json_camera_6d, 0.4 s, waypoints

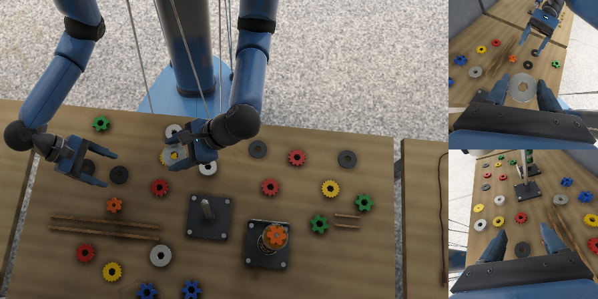R -309 53 1125, 76 39 52, -25 91 -32, 70. L -122 12 1037, -73 32 61, -16 -94 29, 57. Base. Camera 1220, -1 -30 -95
{"right": {"position": [-0.309, 0.053, 1.125], "rotation": [0.598, -0.117, -0.793, -0.247, 0.915, -0.321], "gripper": 0.070}, "left": {"position": [-0.122, 0.012, 1.037], "rotation": [-0.669, -0.115, -0.734, -0.161, -0.942, 0.295], "gripper": 0.057}, "base": [0.000, 0.000, 0.000]}

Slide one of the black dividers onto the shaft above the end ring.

{"right": {"position": [-0.310, 0.058, 1.199], "rotation": [0.660, -0.272, -0.701, 0.080, 0.952, -0.295], "gripper": 0.070}, "left": {"position": [-0.049, 0.100, 0.949], "rotation": [-0.567, 0.131, -0.813, -0.548, -0.797, 0.254], "gripper": 0.048}, "base": [0.000, 0.000, 0.000]}
